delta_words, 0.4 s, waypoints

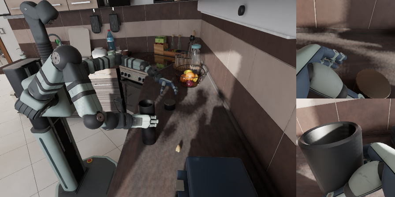R -31 447 604, 27 53 80, 95 -1 -31, 66, tips 13 -5 105, 18 73 105, 4 75 106, -10 73 102. L 100 504 941, 2 57 -82, -100 -1 -3, 81, tips 12 11 103, 17 -86 105, 3 -87 106, -10 -86 103. Camera 1431, -4 50 87, 100 7 0

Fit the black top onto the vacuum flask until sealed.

R down 1 tipaway 0 close 15t501525502i499483498m500491499r500495500 L right 3 down 54 near 63t500500500i500496499m500498499r500496499
